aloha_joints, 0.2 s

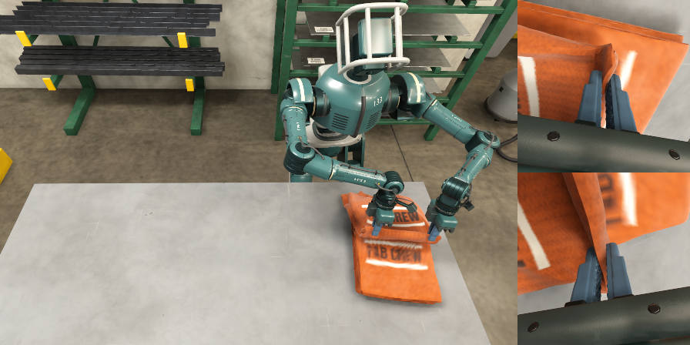R joints 98 12 -101 89 82 -81 0, 506 -4 948, 28 -6 -96, 94 -20 28, 8. L joints 80 42 -77 95 73 -84 -50, 547 186 949, 28 -6 -96, 94 -20 28, 7. Torso joints 376. Base. Camera 1009 -501 1974, -61 10 -79, 12 99 3
[1.402, 0.734, -1.349, 1.665, 1.273, -1.470, -0.871, 0.06, 1.714, 0.209, -1.760, 1.551, 1.423, -1.410, 0.006, 0.07, 0.376, 0.000, 0.000, 0.000]

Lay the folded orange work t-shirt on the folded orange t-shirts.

[1.392, 0.683, -1.356, 1.572, 1.246, -1.434, -0.909, 0.04, 1.694, 0.198, -1.778, 1.475, 1.401, -1.373, -0.049, 0.05, 0.376, 0.000, 0.000, 0.000]
